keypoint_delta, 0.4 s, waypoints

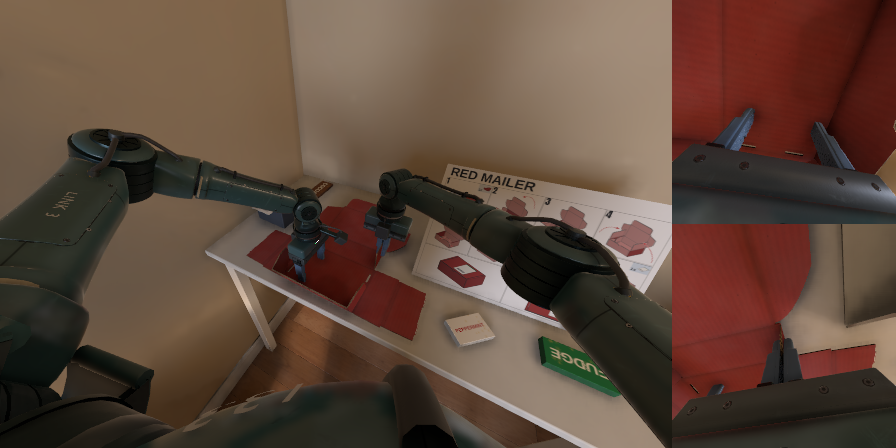R 129 466 435, -3 100 -5, 87 0 -49, 2. L -67 494 401, 0 100 0, -51 0 -86, 80. Base. Camera 508, 0 65 76, 100 0 0

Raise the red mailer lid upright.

R476484461515499535523499531 L498518499503500504499500496 B500500501
